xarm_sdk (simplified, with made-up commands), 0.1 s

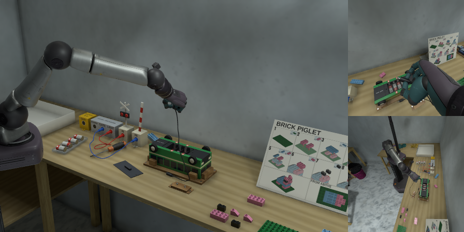R 685 -135 329, 4 53 -85, 98 -17 -6, 2, tips 18 34 106, 19 57 108, 7 45 62, -10 43 56, -22 42 51. Base. Camera 28 -1599 943, 38 85 -37, 91 -41 0
arm.set_servo_cartesian([685.0, -134.5, 329.0, -176.1, -32.0, 78.2])
arm.set_gripper_position(15)
arm.move_thumb(18.0, 34.2, 106.1)
arm.move_index(18.5, 56.6, 107.7)
arm.move_middle(6.7, 45.2, 62.3)
arm.move_ring(-10.1, 43.2, 55.8)
arm.move_little(-21.8, 41.6, 51.3)
base.move(0.0, 0.0, 0.0)

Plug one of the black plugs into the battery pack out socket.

arm.set_servo_cartesian([682.8, -101.0, 391.6, -175.1, -34.6, 72.1])
arm.set_gripper_position(0)
arm.move_thumb(18.9, 46.6, 98.9)
arm.move_index(21.5, 44.5, 100.6)
arm.move_middle(6.7, 45.2, 62.2)
arm.move_ring(-10.2, 43.5, 55.6)
arm.move_little(-21.2, 40.7, 51.7)
base.move(-0.1, 0.0, 0.0)
